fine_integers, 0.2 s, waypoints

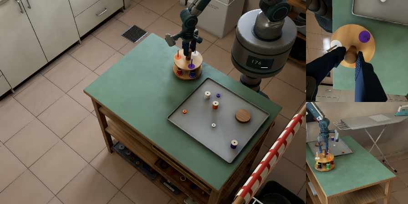R 285 -416 979, 1 0 -100, 83 -56 1, 31. Base. Camera 1568 -210 2331, -55 -18 -81, -26 96 -4
28455,-41622,97934,27705,14799,157,3128,0,0,0

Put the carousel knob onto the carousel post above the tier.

27925,-42129,97800,30565,7417,-35,2226,39,19,-4
